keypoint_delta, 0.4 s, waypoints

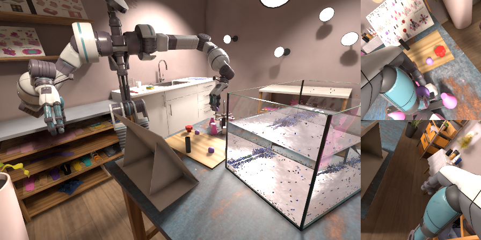R -526 218 644, 0 100 0, 47 0 -88, 119, tips 21 -14 152, 30 130 154, 6 130 155. L 223 322 1093, 0 100 0, 65 0 76, 23, tips 21 -33 153, 29 -76 155, 5 -76 154. Camera 470, -2 34 94, 100 7 0

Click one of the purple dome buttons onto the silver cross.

R501500499499500500499500500t500500500i500500500 L500503502491499488510499510t502487497i500509497m500503499
